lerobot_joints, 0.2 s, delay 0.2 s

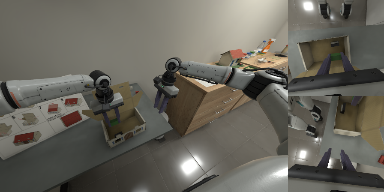R joints 85 54 -85 94 -82 85 -59, 483 -250 120, -3 21 -98, 99 15 0, 40. L joints 97 9 -106 77 -79 78 -106, 495 9 99, -1 0 -100, -15 99 0, 39. Torso joints 360. Base. Camera 149 -31 540, 72 -28 -64, -36 -93 0
{"right_j1.pos": 85.1, "right_j2.pos": 53.9, "right_j3.pos": -85.3, "right_j4.pos": 93.9, "right_j5.pos": -82.5, "right_j6.pos": 84.8, "right_j7.pos": -59.3, "right_grip.pos": 31, "left_j1.pos": 97.1, "left_j2.pos": 8.8, "left_j3.pos": -105.5, "left_j4.pos": 76.5, "left_j5.pos": -79.1, "left_j6.pos": 77.9, "left_j7.pos": -105.6, "left_grip.pos": 31, "t1.pos": 360.5, "forward.pos": 0.0, "left.pos": 0.0, "turn_left.pos": 0.0}

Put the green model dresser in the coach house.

{"right_j1.pos": 85.0, "right_j2.pos": 53.9, "right_j3.pos": -85.3, "right_j4.pos": 93.9, "right_j5.pos": -82.5, "right_j6.pos": 84.8, "right_j7.pos": -59.3, "right_grip.pos": 31, "left_j1.pos": 90.4, "left_j2.pos": 7.3, "left_j3.pos": -109.0, "left_j4.pos": 74.2, "left_j5.pos": -84.2, "left_j6.pos": 71.7, "left_j7.pos": -105.8, "left_grip.pos": 26, "t1.pos": 360.5, "forward.pos": -0.1, "left.pos": 0.0, "turn_left.pos": 0.0}
